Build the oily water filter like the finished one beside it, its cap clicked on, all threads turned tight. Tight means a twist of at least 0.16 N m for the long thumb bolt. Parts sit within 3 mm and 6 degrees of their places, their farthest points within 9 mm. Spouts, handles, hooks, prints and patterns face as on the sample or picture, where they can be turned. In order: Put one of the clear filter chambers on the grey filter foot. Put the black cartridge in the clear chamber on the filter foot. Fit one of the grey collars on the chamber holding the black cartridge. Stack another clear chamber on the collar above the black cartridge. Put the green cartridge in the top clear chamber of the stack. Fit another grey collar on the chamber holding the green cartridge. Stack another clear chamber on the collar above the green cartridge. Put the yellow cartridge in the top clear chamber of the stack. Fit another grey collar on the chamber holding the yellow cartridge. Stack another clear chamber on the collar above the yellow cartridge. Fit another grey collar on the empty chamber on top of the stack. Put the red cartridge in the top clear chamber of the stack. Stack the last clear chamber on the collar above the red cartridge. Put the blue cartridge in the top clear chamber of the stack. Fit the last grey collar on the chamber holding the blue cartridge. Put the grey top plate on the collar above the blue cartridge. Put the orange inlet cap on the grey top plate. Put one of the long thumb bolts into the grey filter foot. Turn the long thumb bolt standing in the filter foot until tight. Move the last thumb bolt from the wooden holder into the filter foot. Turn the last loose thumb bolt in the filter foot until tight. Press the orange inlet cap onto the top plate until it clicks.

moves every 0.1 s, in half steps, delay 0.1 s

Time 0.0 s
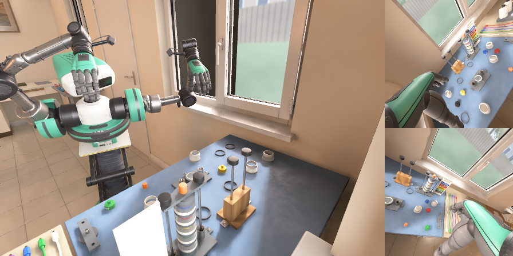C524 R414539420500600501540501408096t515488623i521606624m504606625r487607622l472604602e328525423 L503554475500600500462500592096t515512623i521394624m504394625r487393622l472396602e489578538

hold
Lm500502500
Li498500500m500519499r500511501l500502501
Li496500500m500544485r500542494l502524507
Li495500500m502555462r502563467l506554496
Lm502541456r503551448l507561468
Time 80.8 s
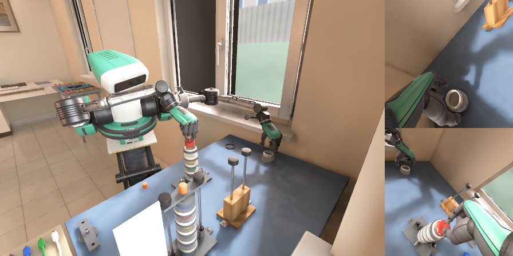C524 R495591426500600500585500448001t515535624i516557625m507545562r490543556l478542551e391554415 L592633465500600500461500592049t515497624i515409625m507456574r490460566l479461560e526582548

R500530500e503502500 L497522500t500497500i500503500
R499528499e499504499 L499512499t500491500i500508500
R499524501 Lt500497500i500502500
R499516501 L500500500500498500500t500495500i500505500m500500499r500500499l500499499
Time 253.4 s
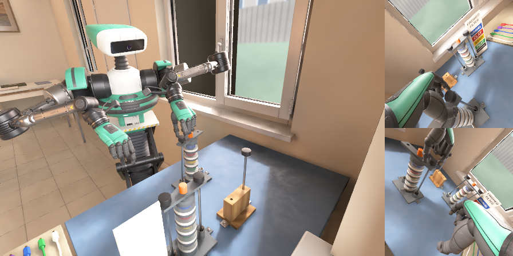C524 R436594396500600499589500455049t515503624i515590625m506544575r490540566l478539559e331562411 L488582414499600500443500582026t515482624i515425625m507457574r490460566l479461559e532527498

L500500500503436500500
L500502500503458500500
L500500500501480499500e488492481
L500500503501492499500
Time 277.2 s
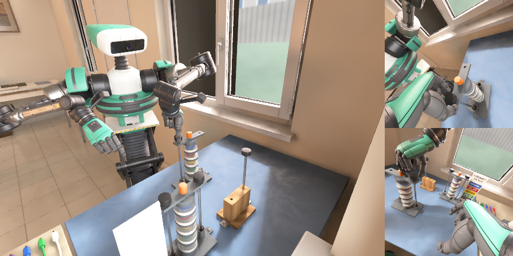C524 R429589404525594523568500427049t515503624i515590625m506544575r490540566l478539559e317560420 L484580415500600501500501400022t516479625i516429625m507455563r490457557l478459552e510524466

L522454515504428483500t500509500i500490500m500500506r500503504l500500504e510468526
L530474519507410481500t500515500i500484500m500500505r500502504l500501503e523486528
L533490516511406482500l500500502e525494528
L533498516515404484500i500493500m500500502r500500502e538514530
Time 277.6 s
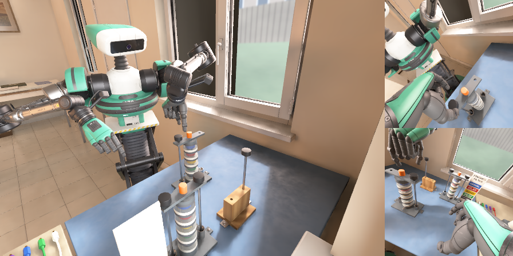C524 R429589404525594523568499427049t515503624i515590625m506544575r490540566l478539559e316560420 L488570418509599504542500409038t515489625i515417625m507456572r490460562l478460556e511516471

L532500514518404484500r500500502l501500502e548528538
L533502516519406488500r500500502e550532541
L536500516522406491500l500500502e550532552
L539500516522406494500r500499501e552538558
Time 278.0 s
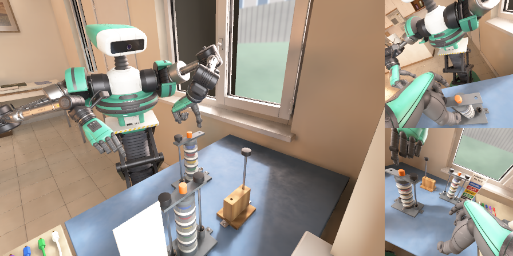C524 R429589404525594523568500427049t515503624i515590625m506544575r490540566l478539559e316560420 L495570422511597523590500456048t515497625i515410625m507456574r490460565l479460558e520520478

L539502516523406498500e551538572
L539502516524406503500e548538580
L539506519527406506500l501501500
L539512519528408513500e538540590
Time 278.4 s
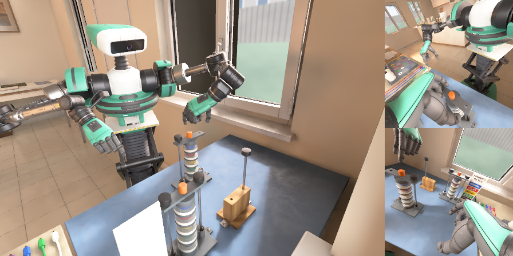C524 R429589403525594523568499427049t515503624i515590625m506544575r490540566l478539559e316560420 L502570425494592538599501514049t515497625i515410625m507456574r490460566l478460559e530528492

L541514519527408518500
L543522521527410524500
L541528522525412531500
L539540522522416542500
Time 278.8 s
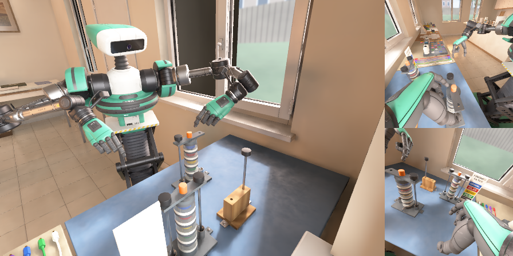C524 R429589404525594523568500427049t515503624i515590625m506544575r490540566l478539559e316560420 L509573429453580538563500577049t515497625i515410625m507456574r490459566l479461559e536536511

L536544522519424548500
L525534515511450536500
L511518506503476519500
L503508500500490508500
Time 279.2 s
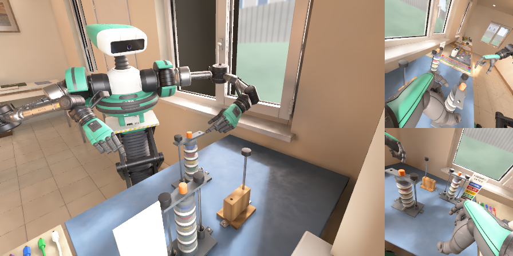C524 R429589404525594523568500427049t515503624i515590625m506544575r490540566l478539559e316560420 L515580432421559516519500598049t515497625i515410625m507456574r490459566l479461559e537544529

L501508501501492507500
L503510503501492507500
L504510504500494508500
L504508504500494508500
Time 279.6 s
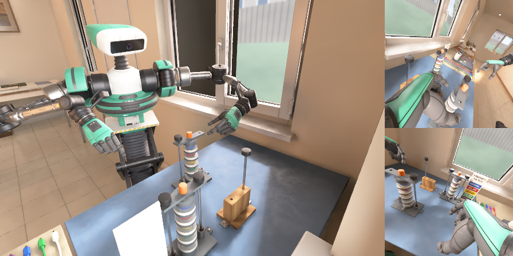C524 R429589404525594523568500427049t515503624i515590625m506544575r490540566l478539559e316560420 L515582432415552508510500600049t515497625i515410625m507456574r490459566l479461559e536545532

L504508502501492507500
L501508501501492507500
L503508503501492510500
L503508503501492510500e497512508
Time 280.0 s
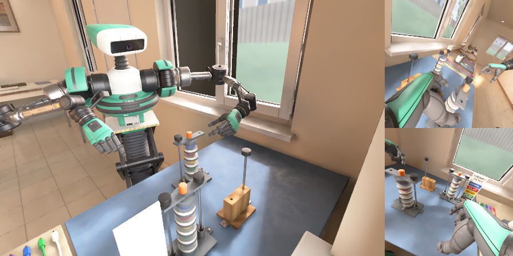C524 R429589404525594523568500427049t515503624i515590625m506544575r490540566l478539559e316560420 L516584433412547504505501600049t515497625i515410625m507456574r490459566l479461559e536546533

L503510503500492508500e495514510
L504510502501492507500e495514512
L506504503500494506500e498508510
L503504503501496504500e495510507
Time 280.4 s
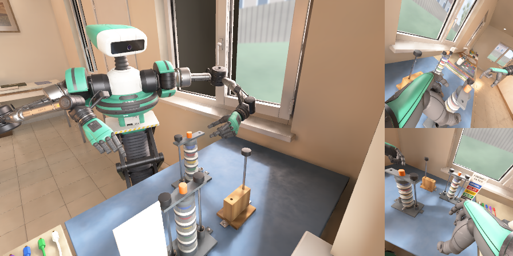C524 R429589404525594522568499427049t515503624i515590625m506544575r490540566l478539559e317560420 L517586433409541499499500600049t515497625i515410625m507456574r490459566l479461559e536549535

L501502501500496503500e497508506
Le497508503
L500500500
hold
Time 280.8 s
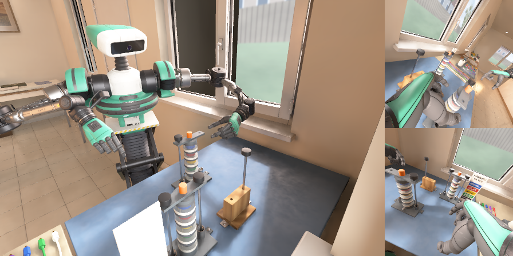C524 R429589404525594523568500427049t515503624i515590625m506544575r490540566l478539559e317561420 L517586433408539496496500600049t515497625i515410625m507456574r490459566l479461559e535550536

hold
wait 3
L500500500499500499500e499504501
Le499506501
Le499506501
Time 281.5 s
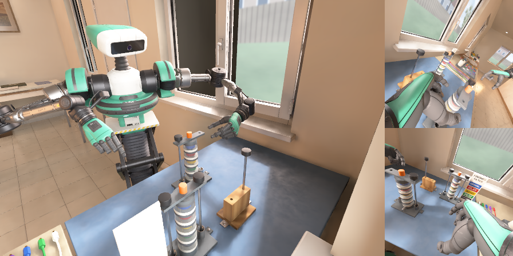C524 R429589404525594522568499427049t515503624i515590625m506544575r490540566l478539559e317561420 L517586433408539496496501600049t515497625i515410625m507456574r490459566l479461559e535551537

L499496499e497504500
Le497508500
Le497512500
Le497524503
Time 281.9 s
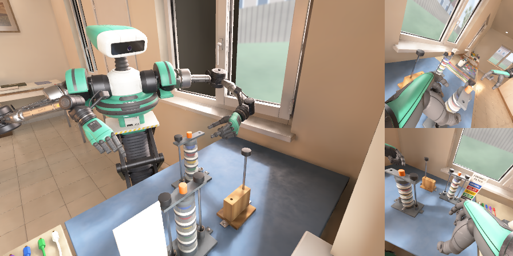C524 R429589404525594522568499427049t515503624i515590625m506544575r490540566l478539559e317561420 L517586433408539496496501600049t515497625i515410625m507456574r490459566l479461559e535552537

L500498500500500500500
Le497522503
L499496499e496528501
Le493538504
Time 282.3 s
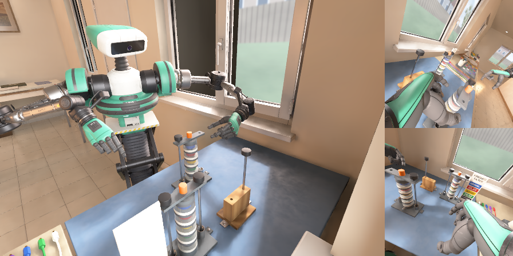C524 R429589404525594523568500427049t515503624i515590625m506544575r490540566l478539559e317561420 L517586433408539496496501600049t515497625i515410625m507456574r490459566l479461559e535556538

Le491542502
L500498500e489548499
Le486556496
Le483560493
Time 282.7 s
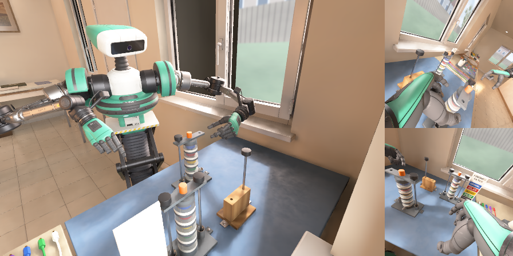C524 R429589404525594523568500427049t515503624i515590625m506544575r490540566l478539559e317561420 L517587433408539496496501600049t515497625i515410625m507456574r490459566l479461559e533564538

R500500500
hold
hold
hold
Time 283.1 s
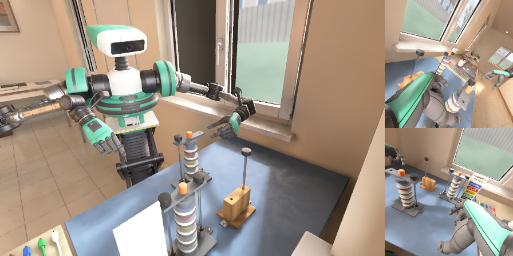C524 R429589404525594523568500427049t515503624i515590625m506544575r490540566l478539559e317561420 L517587433408539496496501600049t515497625i515410625m507456574r490459566l479461559e530572538

L501508499500496508500
L503518497499492517500
L503530494499486525500
L500534494497484532500e467562505
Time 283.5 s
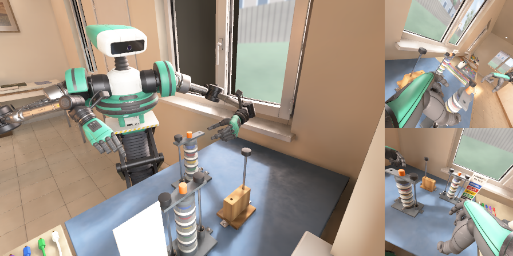C524 R429589404525594523568499427049t515503624i515590625m506544575r490540566l478539559e317561420 L517588433406534493493501600049t515497625i515410625m507456574r490459566l479461559e530574538

L495538494495482534500e457574506
L486536491496484531500e457566506
L474530489496488522500
L464520490498492513500
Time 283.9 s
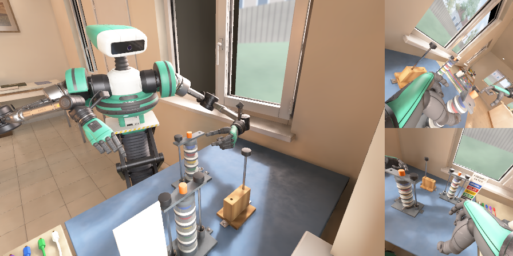C524 R429589404525594523568500427049t515503624i515590625m506544575r490540566l478539559e317561420 L516595431402512482482500598049t515497625i515410625m507456574r490459566l479461559e522587539

L462512491500496506500
L468506494
L480504496
hold
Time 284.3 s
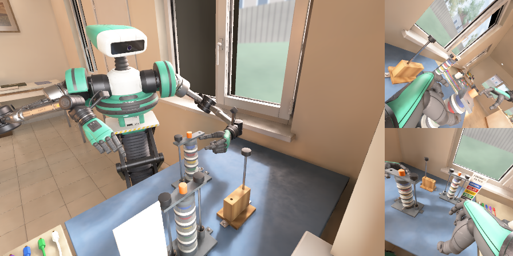C524 R429589404525594522568499427049t515503624i515590625m506544575r490540566l478539559e317561420 L509597428403505478478500598049t515497625i515410625m507456574r490459566l479461559e518591540

hold
hold
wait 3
L485500498
L472500496
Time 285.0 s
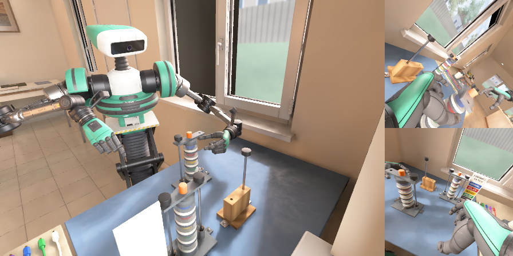C524 R429589404525594523568500427049t515503624i515590625m506544575r490540566l478539559e317561420 L508598428403505478478500598049t515497625i515410625m507456574r490459566l479461559e518591540

L465500494
L466500493
L468500494
L471500494
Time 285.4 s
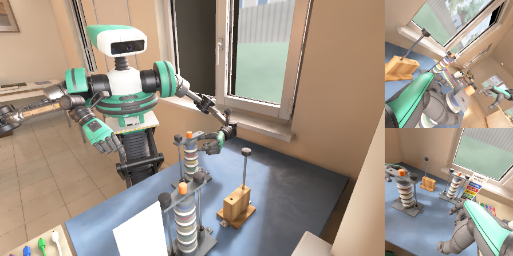C524 R429589404525594523568500427049t515503624i515590625m506544575r490540566l478539559e317561420 L501598427403505478478500598049t515497625i515410625m507456574r490459566l479461559e517592541

L475500496
L478500496t500498500i500503500
L487500498t500492500i500509500
Lt500489500i500511500
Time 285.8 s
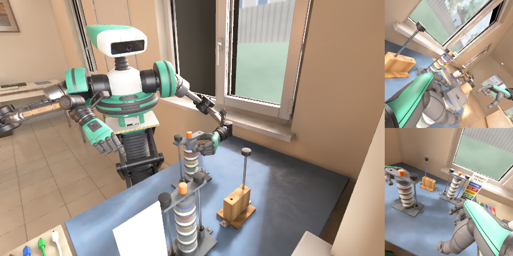C524 R429589404525594523568500427049t515503624i515590625m506544575r490540566l478539559e317561420 L496598426403505478478500598047t515496625i515411625m507456574r490459566l479461559e516593542

Lt500497500i500503500
L500500500t500496500i501505500m500500498r500500498l500499498
Lt500493500i501509500m500500497r500500497l501500497
Lm500500497l501500497
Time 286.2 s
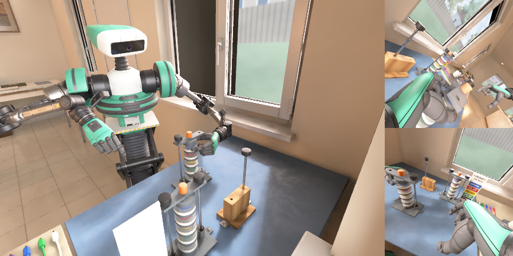C524 R429589404525594523568500427049t515503624i515590625m506544575r490540566l478539559e317561420 L496598426403505478478500598037t515489625i515418625m507456573r490459565l479461558e516593542

Lt500489499i500512499m500500497r500500497l501500497
Lt500488499m500500497r500500497
Li501512499m500500497l500500498
Lm500500497r500500497l500500498
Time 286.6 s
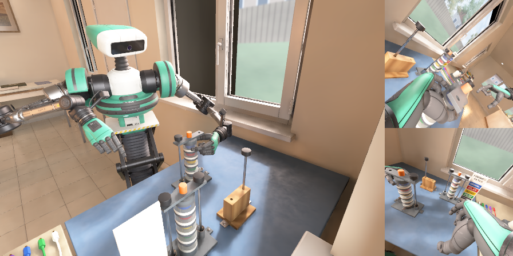C524 R429589404525594523568500427049t515503624i515590625m506544575r490540566l478539559e317561420 L496598426403505478478500598035t515487625i515419626m507456569r491460561l479461555e516593542

Lm500500497l500500498
Lm500500497r499499497l500499498
hold
Lm500499498l500499499
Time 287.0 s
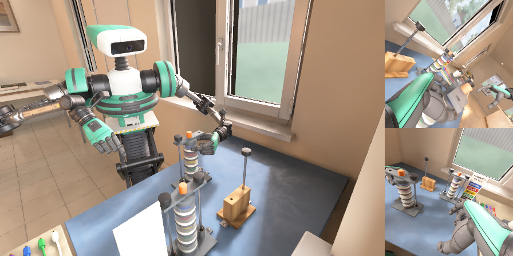C524 R429589404525594523568500427049t515503624i515590625m506544575r490540566l478539559e317561420 L496598426403505478478500598035t515487625i515419626m507456565r490459558l479460552e516593542

hold
L500498500m500499498r500499499l500499499
L499496499
L500494497500502500500
L500494497500506500500t502488499r500499499
L500496497500512500500e512494481
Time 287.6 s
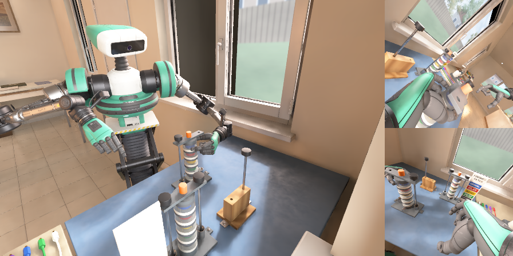C524 R429589404525594523568500427049t515503624i515590625m506544575r490540566l478539559e317561420 L496597425402505479479500598035t514487625i515420626m507455562r490458556l478459551e516593541

L499498496500516500500
L500500494500518500500
L500500497500516500500
L500500497500512500500
